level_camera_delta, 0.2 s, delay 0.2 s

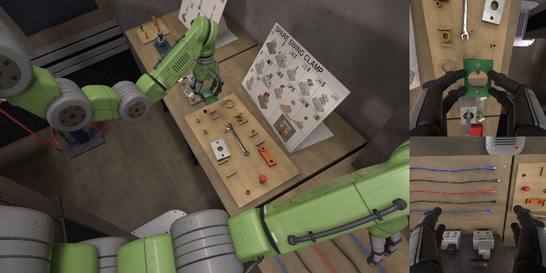R 233 548 118, 0 100 0, -46 0 89, 126, tips 18 -74 147, 18 74 147, -18 74 147, -18 -74 147. L -81 675 643, -8 100 -5, -88 -9 -46, 38, tips 18 26 147, 18 -28 147, -18 -28 147, -18 29 147. Base. Camera 817, -11 83 54, 99 14 0

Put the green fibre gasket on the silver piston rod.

R500500500500500500500 L458469612504500494485t500490497i500516496m500516496r500485496 B500500500
